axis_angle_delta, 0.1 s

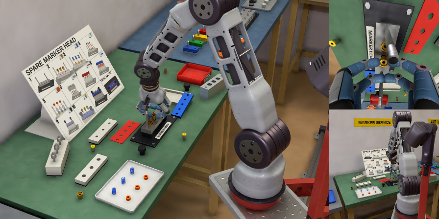R 441 -455 62, -19 -21 -96, 75 -66 -1, 13, tips 18 -15 131, 18 14 131, -18 7 127, -18 -7 128. Base. Camera 1003 909 1078, -33 -76 -56, -91 41 0

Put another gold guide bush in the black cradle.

position: 0.0 0.0 -0.3; gripper: 0.0; thumb: 0.0 0.4 -0.3; index: 0.0 -0.8 -0.4; middle: 0.0 0.0 0.0; ring: 0.0 0.1 0.0
base: 0.0 0.0 0.0
